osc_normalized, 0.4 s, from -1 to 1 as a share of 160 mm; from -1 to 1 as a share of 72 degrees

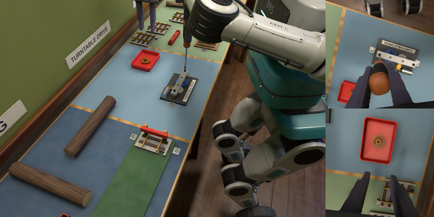R 499 -320 930, 0 0 -100, 92 -39 0, 40. L 352 -126 1001, 0 0 -100, -3 100 0, 29. Base. Camera 450 640 1455, -1 -68 -73, -100 3 -2

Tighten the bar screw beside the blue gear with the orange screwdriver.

[0.000, 0.000, 0.000, 0.000, 0.000, 0.000, 0.37, 0.001, -0.002, 0.000, 0.000, 0.000, 0.684, 1.00, 0.000, 0.000, 0.000]
